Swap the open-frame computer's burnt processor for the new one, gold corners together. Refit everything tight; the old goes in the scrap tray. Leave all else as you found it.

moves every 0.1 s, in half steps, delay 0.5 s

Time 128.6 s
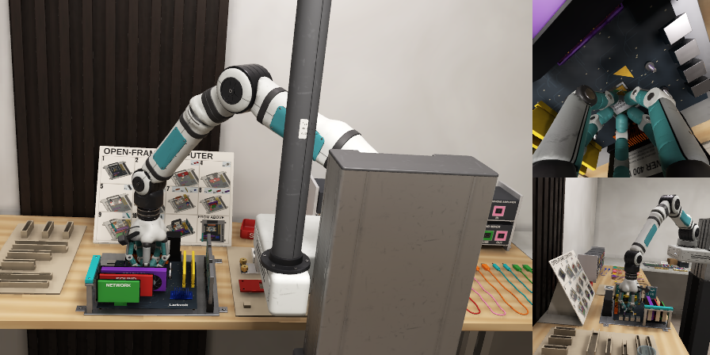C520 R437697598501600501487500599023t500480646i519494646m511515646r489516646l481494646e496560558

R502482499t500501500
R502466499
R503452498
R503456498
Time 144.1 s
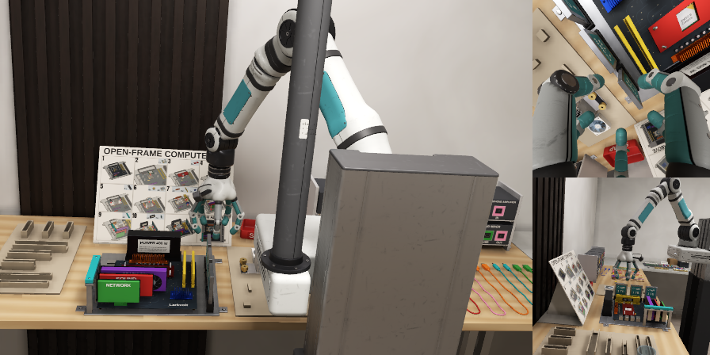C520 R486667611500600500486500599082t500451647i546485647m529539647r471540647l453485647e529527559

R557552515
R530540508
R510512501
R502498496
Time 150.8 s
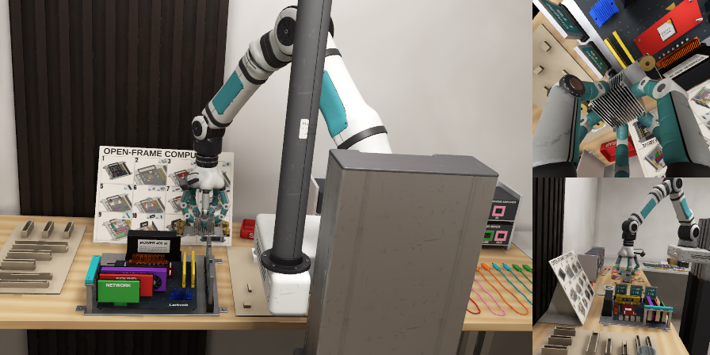C520 R467660606501600499487501599052t500461647i533489646m517527646r483527645l467489646e520529554

R462556487
R487564494
R501568497
R503562498i471508485m500475491r498478492
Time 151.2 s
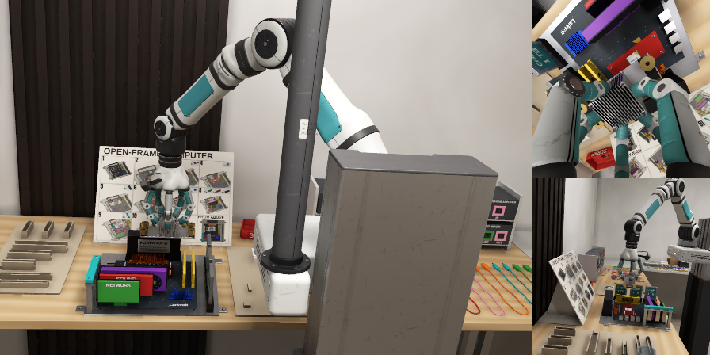C520 R444661600501600499487501599052t500461647i533489646m517527646r483527645l467489646e508538552

R502536499
R502508499
hold
hold
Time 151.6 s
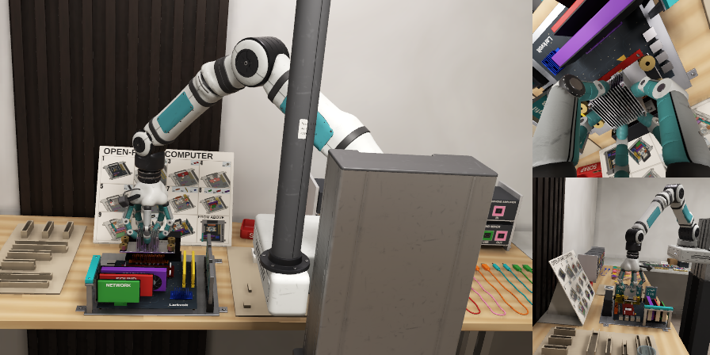C520 R437673598501600499487501599052t500461647i532489646m517527646r482527645l467489646e503545554

R504498500
R504500500
R504502500
R503504498i471507485l529507485
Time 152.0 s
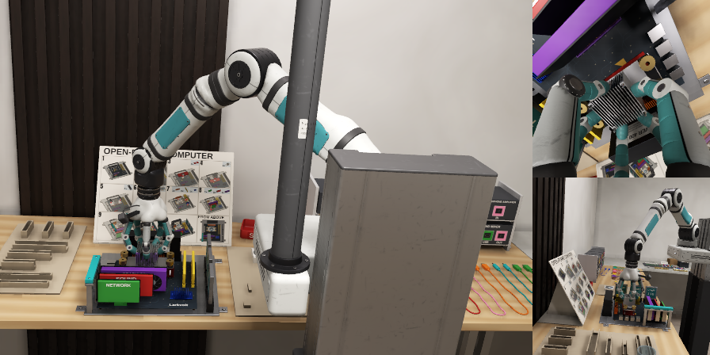C520 R437682598500600499487501599052t500461647i532489646m517527646r482527645l467489646e500551556

R502510499
R502512499
R502514499
R503514498
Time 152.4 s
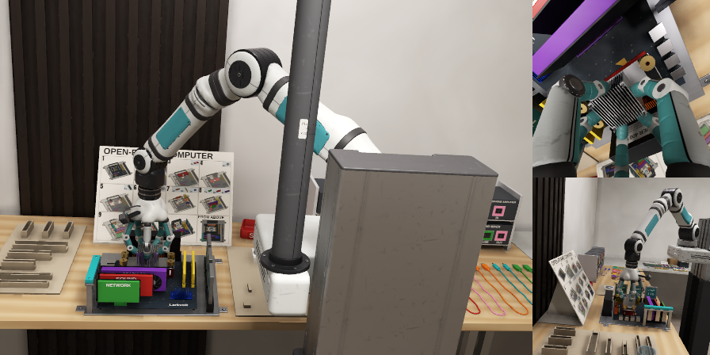C520 R437683598500600499487501599052t500461647i532489646m517527646r482527645l467489646e500551556

R503508498
hold
R503498498t500524490i471507486m501476491r498479493l529507486
hold
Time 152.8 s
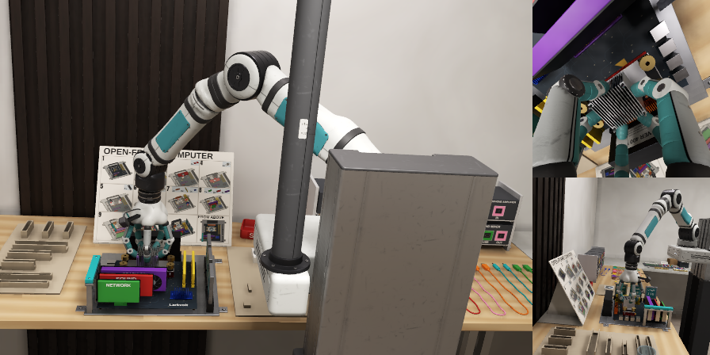C520 R437685598500600499487501599052t500461647i532489646m517527646r482527645l467488646e499553557

hold
R503500498t500512496i484503494m498489496r501490497l516504494
Rt500500501i499500500m499500500r500499500l501500500
Rt500499500i501500500m501500500r499500500l499500500
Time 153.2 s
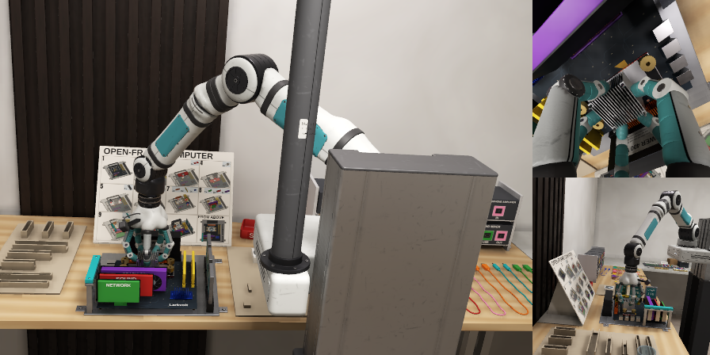C520 R437688598500600499487501599053t500461647i533489647m517527646r483527646l467488646e498554557

Rm501500500r499500500
Rt500500499m501500500r498500500
R502498499t500500499i500500499m501501500r498501500l499500500
Rt500496500i504498500m504504500r496504500l495498500
Rt500492499i510497499m510510499r491510500l490497499
Rt500490500i513496500m510511500r491510501l489496500
Rt500495500i509498500m508508500l492498500
Rt500499500i504499500l496499500
Rt500502500
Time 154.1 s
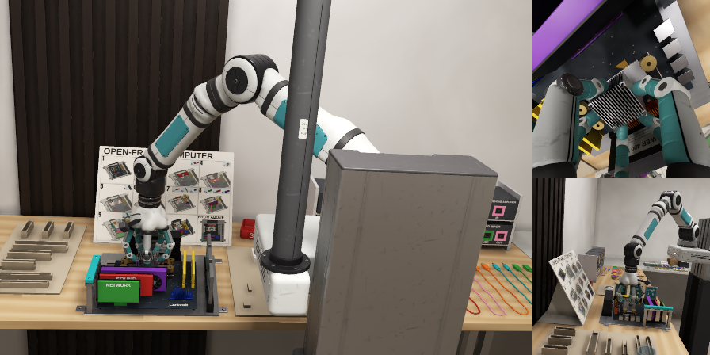C520 R437688598500600499487501599058t500458647i535488647m518529646r481529646l464488647e498555557

hold
hold
hold
hold
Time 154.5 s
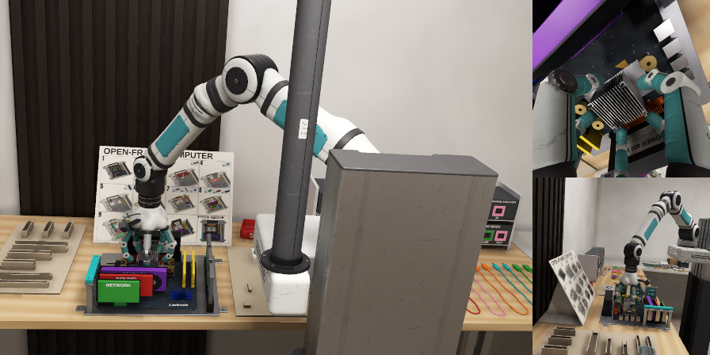C520 R437688598500600499487501599081t500449647i547485647m528539646r472539647l454485647e498555557

R503490498
R503478498
R502460499
R502444499
R502436499
R503434498
R502448499
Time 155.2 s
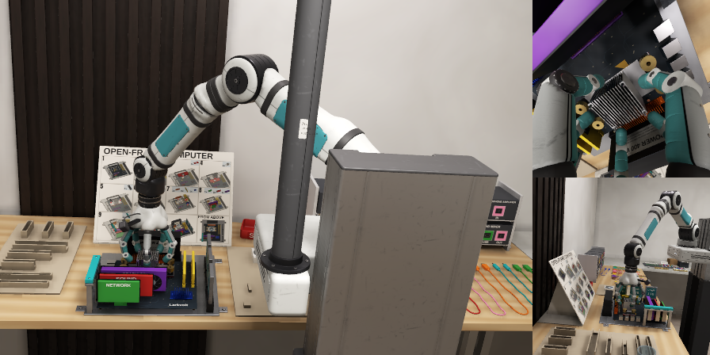C520 R437687598500600499487501599081t500451647i547485647m529540646r472539647l453485646e499554557

hold
R501494497
hold
hold
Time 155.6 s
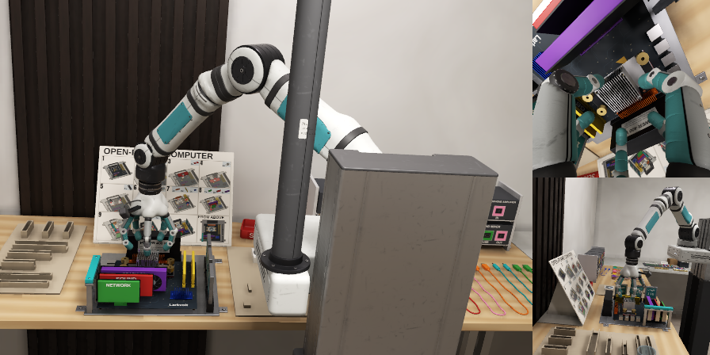C520 R437675598500600499487501599081t500451647i547485647m529540646r472539647l453485646e503546554

R503494498500472500500t500497500i503499500m502503500r497503500l497499500
R503490498501446502500t500493500i507498500m504506500r495506500l494498500
R502486499501446502500t500490500i509497500m506508500r494508500l491497500
R499484498500458500500t500489500i511496500m507509500r493509500l489497500
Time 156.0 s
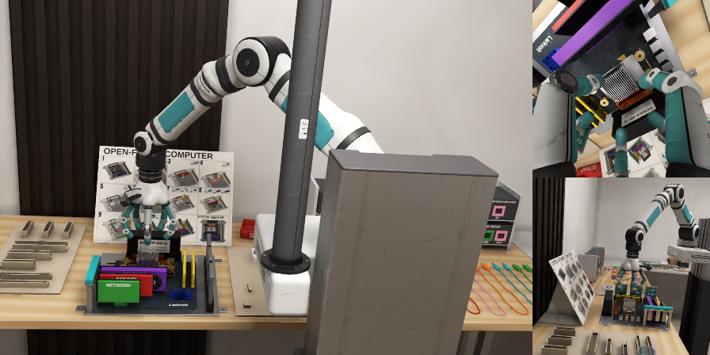C520 R437671598500600499487501599081t500451647i547485647m529540646r472539647l453485646e503544554

R497482499500466500500t500489500i511496500m507509500r493510500l488496500
R496482498500468500500t500489500i512496500m507510500r493510500l488496500
R493482495500466500500t500488500i511496500m507510500r493510500l489496500
R488482495500466500500t500488500i511497500m507510500r493510500l489496500
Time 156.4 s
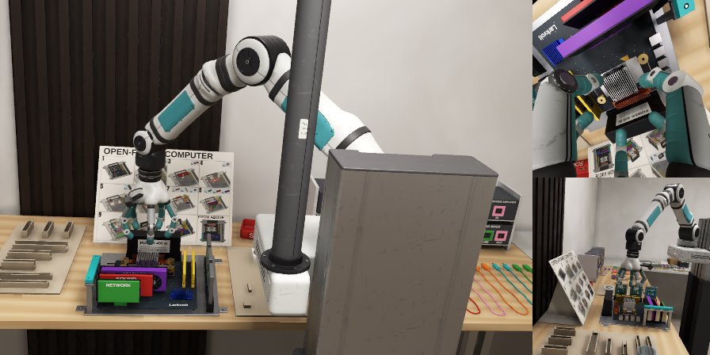C520 R437669598500600500463500593090t500447647i550484647m531543646r469543647l450484646e504543553

R484484496500468500500t500489500i511497500m507509500r493510500l489497500
R478486494500468500500t500489500i511497500m507509500r493509500l489497500
R473490493501466502500t500489500i511496500m507509500r493509500l489497500
R468492493502466503500t500489499i511496499m507509499r493509499l489496499
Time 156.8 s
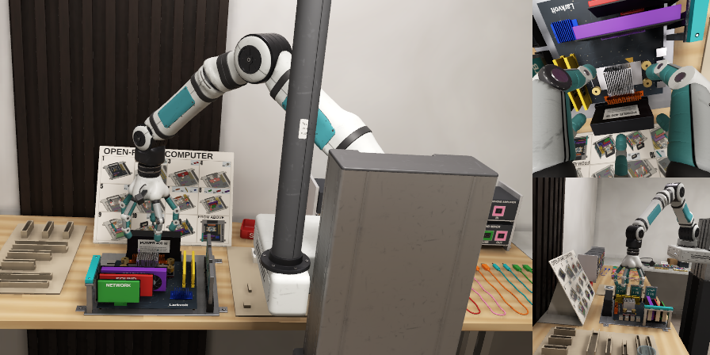C520 R436666598500600499439500579118t500433647i564479647m539554647r461554647l436479647e504542552

R468494493504468507500t500489497i511496497m506509497r494509497l489496497
R467494491506468510500t500490495i510497495m506509495r494509495l490497495
R467494491507468517500t500489494i511497494m506509494r494509494l489497494
R465494492509466523500t500489493i511497493m507510493r493509493l489496493
